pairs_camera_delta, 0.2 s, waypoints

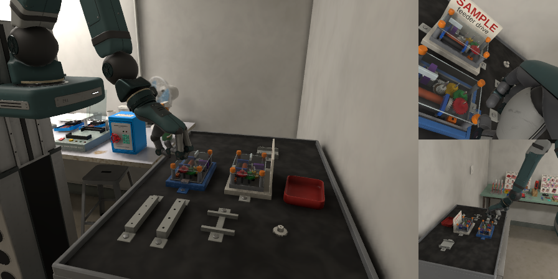R -83 49 614, 5 95 31, 86 12 -50, 6, tips 17 32 106, 18 62 108, 6 44 74. Base. Camera 315, 1 -94 -33

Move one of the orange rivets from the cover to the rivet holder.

position x=+0 y=+11 z=+3 grip=-1 thumb thumb_x=+0 thumb_y=+0 thumb_z=+0 index index_x=+0 index_y=+0 index_z=+0 middle middle_x=+0 middle_y=+0 middle_z=+0 | base forward=+0 left=+0 turn_left=+0.0
